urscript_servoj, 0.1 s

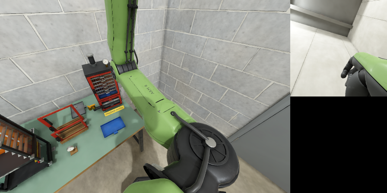R joints 90 16 115 -67 30, 466 -253 1697, 97 4 24, -21 -35 91, 29, tips 16 17 107, 16 77 108, 7 44 75, -10 40 66. Torso joints 707. Base. Head -48 44. Camera 99 -61 1466, 49 -53 -69, -74 -67 0
servoj([1.5692, 0.2751, 2.0059, -1.1739, 0.5200])
rq_move(179)
set_thumb([0.016, 0.017, 0.107])
set_index([0.016, 0.077, 0.108])
set_middle([0.007, 0.044, 0.075])
set_ring([-0.010, 0.040, 0.066])
set_torso([0.707])
set_base([0.000, 0.000, 0.0000])
set_head([-0.8343, 0.7691])

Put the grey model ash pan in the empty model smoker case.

servoj([1.5655, 0.2709, 2.0012, -1.1671, 0.5171])
set_thumb([0.016, 0.017, 0.106])
set_index([0.016, 0.078, 0.108])
set_middle([0.007, 0.043, 0.074])
set_base([0.037, 0.001, 0.0369])
set_head([-0.8332, 0.7689])
